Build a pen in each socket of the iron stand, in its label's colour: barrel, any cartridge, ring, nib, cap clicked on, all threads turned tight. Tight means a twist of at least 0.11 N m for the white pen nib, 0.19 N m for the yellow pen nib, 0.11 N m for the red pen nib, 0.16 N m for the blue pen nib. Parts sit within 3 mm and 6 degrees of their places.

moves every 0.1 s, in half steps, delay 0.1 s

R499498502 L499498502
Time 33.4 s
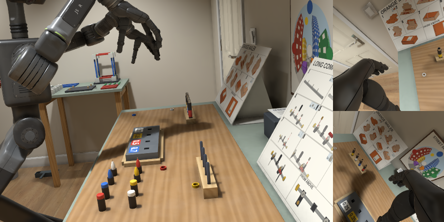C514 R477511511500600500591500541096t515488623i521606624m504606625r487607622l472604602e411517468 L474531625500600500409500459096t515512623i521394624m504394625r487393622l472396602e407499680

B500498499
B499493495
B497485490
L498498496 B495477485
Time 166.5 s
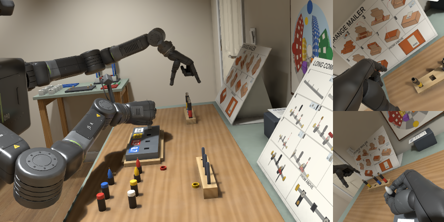C514 R477564526506528596600500494000t512547620i517553624m506543566r490541559l479540553e428566407 L515556603500600500400500500071t516512623i516396624m506456574r490460566l478461560e416527617

Rm499502513r500500499
Rm500503514
R501498493m500505515
Rm500506515
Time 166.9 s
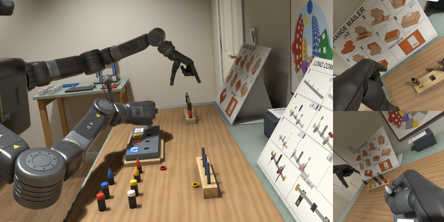C514 R477564526506528596600500493000t513548620i517554624m506542574r490541557l478540552e428566407 L515556603500600500400500500071t516512623i516396624m506456574r490460566l478461560e416527617

Rm499507515
Rm499508515
Ri508461475m499508515
Rm499509515
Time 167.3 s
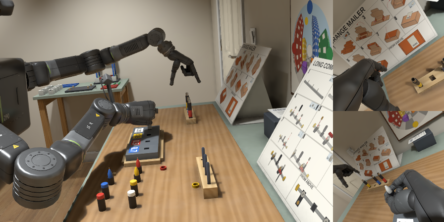C514 R477563525506528596600500493000t514549620i517556625m506541577r490541557l478540552e428566407 L515556603500600500400500500071t516512623i516396624m506456574r490460566l478461560e416527617

Rm499509515
hold
Rm500509515
hold
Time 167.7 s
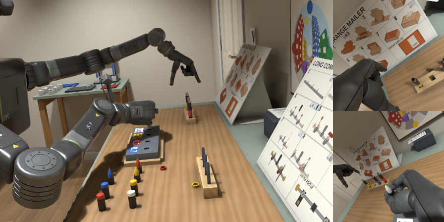C514 R477563525506528596600500493000t514549620i517556625m506542578r490541557l478540552e428566407 L515556603500600500400500500071t516512623i516396624m506456574r490460566l478461560e416527617

hold
R503500497501516498500m497509515
R501500498501530498500
R501500498503538500500m499509515
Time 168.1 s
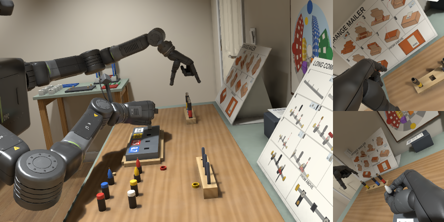C514 R477564525513529595599500487000t514549620i517556625m504543579r490541557l478540552e427567408 L515556603500600500400500500071t516512623i516396624m506456574r490460566l478461560e416527617

R501496498501540498500m503509515e495544555
R500496497501542498500
R500496497501542498500
R500496497501542498500m503507513e500530567
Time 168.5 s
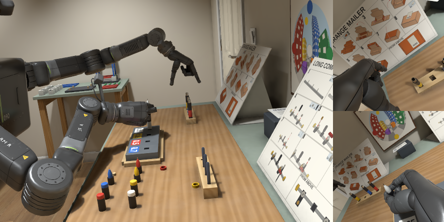C514 R478564525538529588592500461000t515548620i518556625m502545580r490541557l478540552e426577418 L515556603500600500400500500071t516512623i516396624m506456574r490460566l478461560e416527617

R500496497501542498500m503505512
R500496497501542498500m503504511
R498496496501540498500m503502510
R498498496501540498500t509541466m502500509e499508571
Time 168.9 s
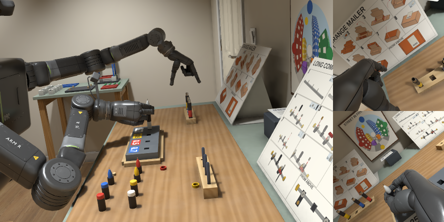C514 R478564525561528574577501437000t515548620i517556625m505545581r490541557l478540552e425582433 L515556603500600500400500500071t516512623i516396624m506456574r490460566l478461560e416527617

R498498496501540498500
R500498497500542497500
R498498496501540498500e506488566
R498498496501526498500
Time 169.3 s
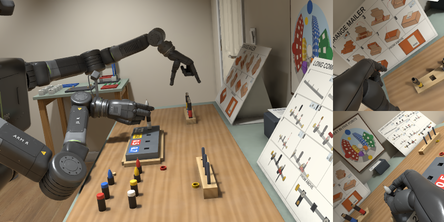C514 R479564525579528555557500418000t515547621i517555624m507544581r490541557l478540552e425583447 L515556603500600500400500500071t516512623i516396624m506456574r490460566l478461560e416527617

hold
hold
hold
R499498494
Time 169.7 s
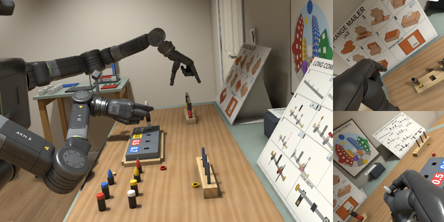C514 R479564524583528549551500414000t516547621i517554624m507544581r490541557l478540552e426582452 L515556603500600500400500500071t516512623i516396624m506456574r490460566l478461560e416527617

hold
Rt503523486i503480491m499499504
Rt500499500i500501501m500501501
Rt500498499i500503501
Rt500498499i500504501
Rt500499499
Rt500499499i499502500
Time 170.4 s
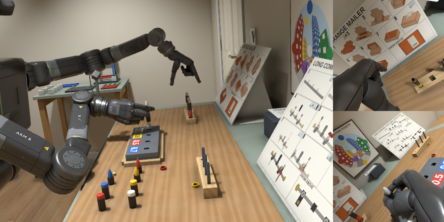C514 R479563524583528548550500414000t515542621i517557625m507544581r490541557l478540552e426582452 L515556603500600500400500500071t516512623i516396624m506456574r490460566l478461560e416527617

Rt500488501i499509500m500500498r500500502l500500502
Rt500484503i499509500m499499497r500498503l500499505
Ri499506500m499499494r500499506
Rt500494502i499502501l500500502
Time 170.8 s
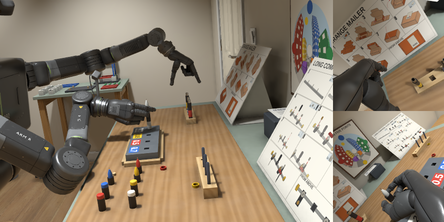C514 R479564524583528548550500414010t515529623i516566625m507544579r490540560l478540555e426582452 L515556603500600500400500500071t516512623i516396624m506456574r490460566l478461560e416527617

Ri499501501l501500502
Rm500500499r500500502
Rm500500499r500500502l500500502
Rr500500502l500500502
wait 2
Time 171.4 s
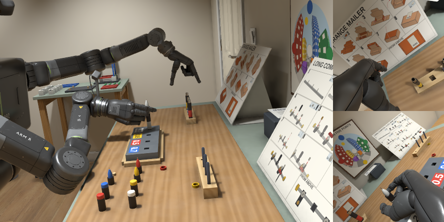C514 R479564524583528549550500414014t515526624i515567626m506544574r490540566l478539559e426582452 L515556603500600500400500500071t516512623i516396624m506456574r490460566l478461560e416527617

hold
hold
hold
hold
hold
hold
Rt500501500
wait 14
R497464497t500501501i500497500e527466504 L497506469t499492502i499503501
R498426499499500502500t500503500i500494499e552430503 L498516442t499486501i499508501
R501394496491492505500t501517495i502481494m500500498r500501498l500500498e569392497 L498520429t500484501i500512501
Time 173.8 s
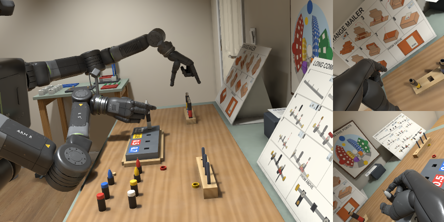C514 R479559524583528548550500414012t515527624i515566626m506544574r490540566l479539559e427580452 L515557599500600500400500500066t515508624i515398625m506456574r490460566l478461560e416527617

R505386491480484512500t500503499i500498499m500499500r500501500l501500500e568376485 L498516439t500488500i500512500
R512384479472480516500t499497501i499506501m500500501r500500501e555378473 L497508462t500489500i500510500
R522390463469476519500m500500501l500500501e539392457 Lt500487500i500511500
R536418439468474521500e524422432 L497496497t500487500i500511500
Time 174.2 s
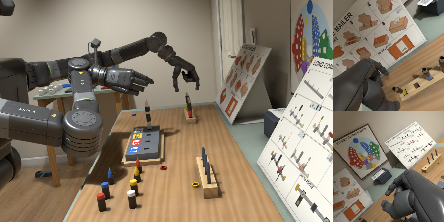C514 R481538522575542552560492420006t515532624i515562625m506543574r490540566l479539559e440557449 L515561589500600500400500500041t515491624i515413626m506456574r490460566l478461560e418529615

R549454419467474519500e510440401 Lt500489500i500511500
R558490405468474518500e497454382 Lt500491500i500512500
R558512403469476519500e486470383 Lt500492500i500511500
R555526403469476519500e477488397 Lt500498499i500505499m500500499r500500499l500500499
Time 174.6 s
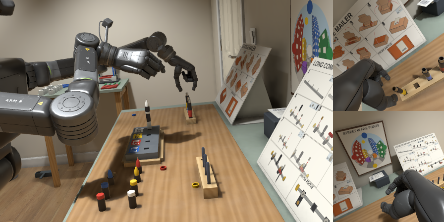C514 R491531506558563552575484435009t515529624i515564625m506544575r490540566l478539559e443543431 L515561589500600500400500500020t515477624i515428626m506456574r490460566l478461560e418529615

R552528403468476518500e473492409 Lt500501500i500503500m499500500r500500501l501500500
R549528401468476518500e471494421 Lt500501500r500500501
R546528398468474521500e471500433 Lt500496499i500505499m500500499r500500499l500500499
R541528397468474521500e472496442 Lt500499500i500501500m500500501r500499500l500500501
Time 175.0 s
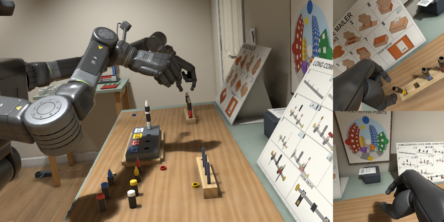C514 R502538486540580544586482453010t515529624i515564625m506544575r490540566l478539559e439540411 L515561590500600500400500500017t515476624i515432626m506457574r490460566l479461560e418529615

R539530398468474518500e473490447 Lt500499500i500503499m501500500r500499500l501500500
R533530395468476518500 Lt500498500i500503499m500500498r500500498l500500499
R528528394468476518500 Lt500501500i499500500m500500501r500501500l501500500
R524530394468476518500 Lt500497500i500502500m500500499r500500499l500500499
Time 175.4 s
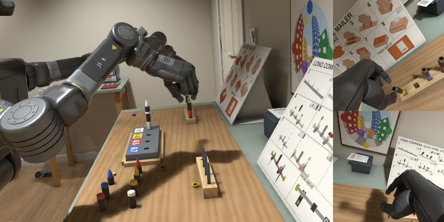C514 R509545464522593529595487473010t515529624i515564625m506544575r490540566l478539559e433539400 L515561589500600500400500500012t515474624i515436624m506457573r490460565l479461559e418529615

R521536397468474518500 Lm500500498r500500498l500500498
R520550408468474518500 Lt500499500i500498500m500500501r500500501l500500501
R518564420468476518500
R511568445476482514500
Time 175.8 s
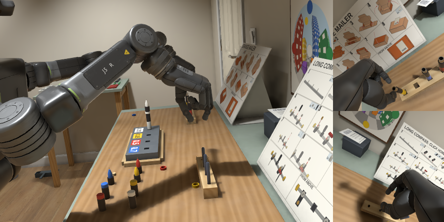C514 R514554444506599510600495493010t515529624i515564625m506544575r490540566l478539559e429537394 L515561589500600500400500500011t515472624i515435625m506457573r490460565l479461559e418529615

R505562471484488507500
R500538490492494504500e498506499
hold
R497498500
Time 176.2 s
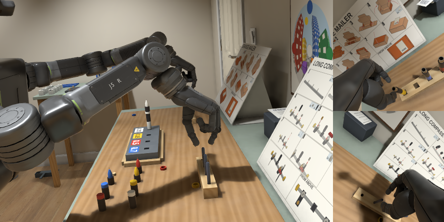C514 R515565438499600500600501501010t515529624i515564625m506544575r490540566l478539559e429539394 L515561589500600500400500500013t515473624i515433625m506457574r490460566l479461560e418529615

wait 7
R497498500
hold
hold
hold
L498518499
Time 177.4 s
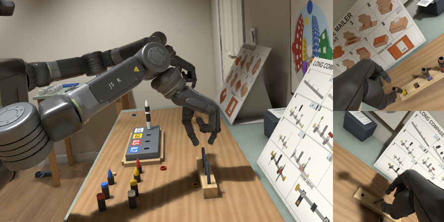C514 R515565438499600500600501500010t515529624i515564625m506544575r490540566l478539559e429539394 L515561589500600500400500500013t515473624i515433625m506457574r490460566l479461560e418529615

L498538499
L497546500
L497536500
R497496500 L496520499
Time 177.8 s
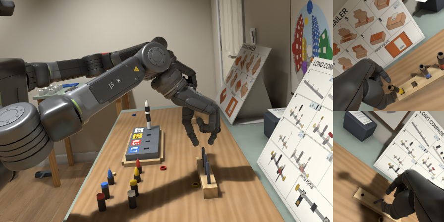C514 R515565438499600500600501500010t515529624i515564625m506544575r490540566l478539559e429539394 L515567589500600500400500500013t515473624i515433625m506457574r490460566l479461560e417532616

hold
hold
R498498499
hold
Lt500496500i500503500
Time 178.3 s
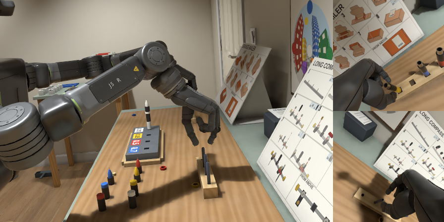C514 R515565438499600500600501500010t515529624i515564625m506544575r490540566l478539559e429539394 L514570589500600500400500500013t515473624i515433625m506457574r490460566l479461560e417533616

hold
Li500503500
Lt500497500i500504500
Lt500497500
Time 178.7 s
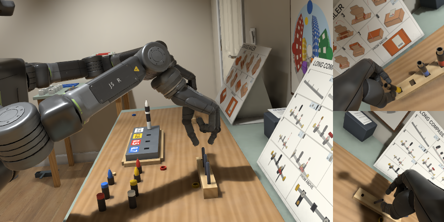C514 R515565438499600500600501500010t515529624i515564625m506544575r490540566l478539559e429539394 L514570589500600500400500500007t515469624i515436625m506457574r490460566l479461560e417533616

Li500504500
Lt500497500i500504500
Lt500499500i501504500
Lt500497499i500503499l500500499
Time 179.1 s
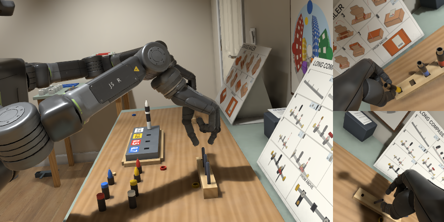C514 R515565438499600500600501500010t515529624i515564625m506544575r490540566l478539559e429539394 L514570589500600500400500500004t515467624i515440626m506457574r490460566l479461560e417533616

Lt501493498i501506498m500500497r500499498l500500498
Lt501489496i501509496r500500497l501500497
Lm500500497r500500497
L498478499t501489497i502510497m500500497r500500497l501499497
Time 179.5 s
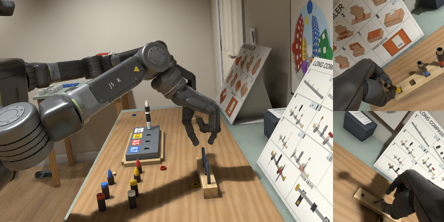C514 R515565438499600500600501500010t515529624i515564625m506544575r490540566l478539559e429539394 L514570589500600500400500500002t515465624i516441625m506457572r490460564l479461557e417533616

L498446499t500494499i501507499m500500497r500500497
L497414488t500497499i501504499m500500497r500500497l500500498e510460490
L491400470m500500497r500499497l500500498
L482412442t500496499l500499499
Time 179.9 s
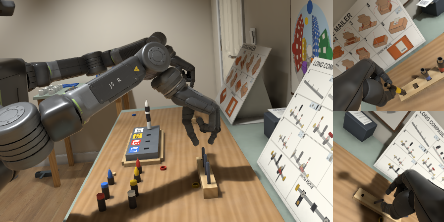C514 R515565438499600500600501500010t515529624i515564625m506544575r490540566l478539559e429539394 L514558588500600500400500500002t515466624i516441625m507456568r490460560l479460555e418529615

L478442413
L473470393
L469492388
L465500387t501494499i500505499
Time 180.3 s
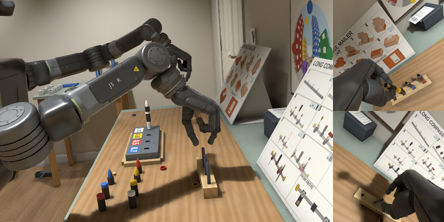C514 R515565438499600500600501500010t515529624i515564625m506544575r490540566l478539559e429539394 L510548570500600500400500500003t515466624i516441625m507456567r490459559l479459554e422524611

L462504387t501493498i500506498m500499499r500499499l500500499e525490469
L458504389t501492498i501508498m500499498
L453504393t501491497i502509497m500499498r499499498l500499498
L447508393i502510497m500500498
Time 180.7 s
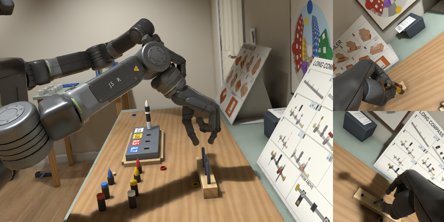C514 R515565438500600500600500500010t515529624i515564625m506544575r490540566l478539559e429539394 L503549547500600500400500500002t516465624i516441625m507455565r490458558l478459553e427522606

L445506397t500490497m500500498r500499498
L439506400l500500499e529492454
L434504401e528490453
L430510405e528490446
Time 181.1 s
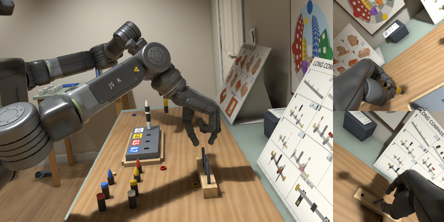C514 R515565438499600500600501500010t515529624i515564625m506544575r490540566l478539559e429539394 L492551526500600500400500500002t515465624i516441625m507455563r490457556l478458551e433521597

L432518409
L444532427
L464546453
L480542477
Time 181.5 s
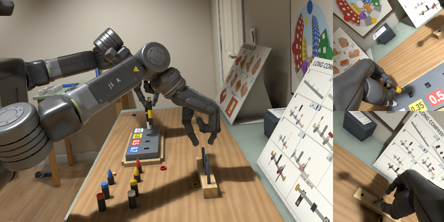C514 R515565438499600500600501500010t515529624i515564625m506544575r490540566l478539559e429539394 L480556509500600501400500500002t515465624i516441625m507455563r490457556l478458551e438521586

L492522494
L497504500
hold
hold
hold
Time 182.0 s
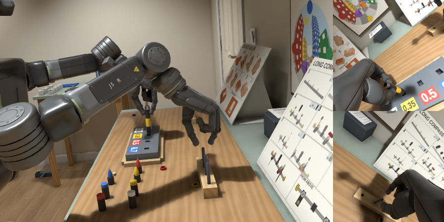C514 R515565438499600500600501500010t515529624i515564625m506544575r490540566l478539559e429539394 L478561507500600500400500500002t515465624i516441625m507455563r490457556l478458551e439524584

hold
L497498503
L498498506
Lt502491497
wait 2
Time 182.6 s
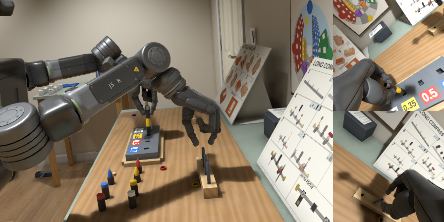C514 R515565438499600500600501500010t515529624i515564625m506544575r490540566l478539559e429539394 L478561507500600500400500500002t515465624i516441625m507455563r490457556l478458551e439524585

hold
hold
hold
L496498502500512497500
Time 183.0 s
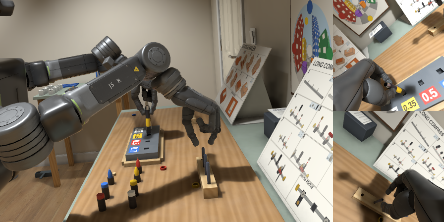C514 R515565438499600500600501500010t515529624i515564625m506544575r490540566l478539559e429539394 L478561507500600500400500500002t517465624i516441625m507455563r490457556l478458551e439524585

L496498502501524496500
L495498503501530496500
L495496503499530494500
L493496502499530494500t499491497i501511496
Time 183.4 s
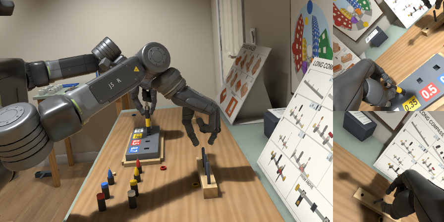C514 R515565438499600500600501500010t515529624i515564625m506544575r490540566l478539559e429539394 L478561507502600501401502514002t517465624i516441625m507455563r490457556l478458551e438525588

L495498503498528496500
L495498503500518497500
hold
hold
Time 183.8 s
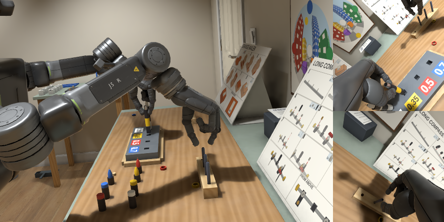C514 R515565438499600500600501500010t515529624i515564625m506544575r490540566l478539559e429539394 L477561508505600500405505531002t516465624i516441625m507455563r490457556l478458551e436527592

hold
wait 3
L497500500
L497504497
L497506497
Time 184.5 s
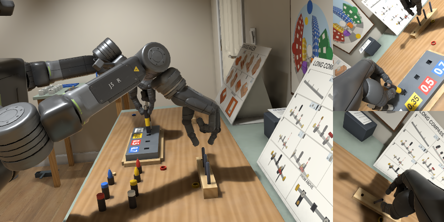C514 R515565438499600500600501500010t515529624i515564625m506544575r490540566l478539559e429539394 L477561508505600500405505532002t516465624i516441625m507455563r490457556l478458551e436527592

L497506500e500496500
L499504502
L499504502
L497504500
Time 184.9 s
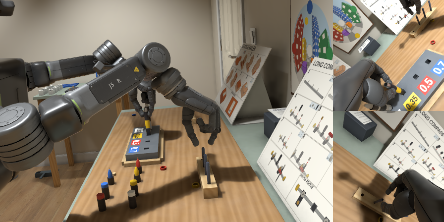C514 R515565438499600500600501500010t515529624i515564625m506544575r490540566l478539559e429539394 L477562507505600500405505532002t516465624i516441625m507455563r490457556l478458551e436526592

L497506500
L499506502
L499508502
L497508503
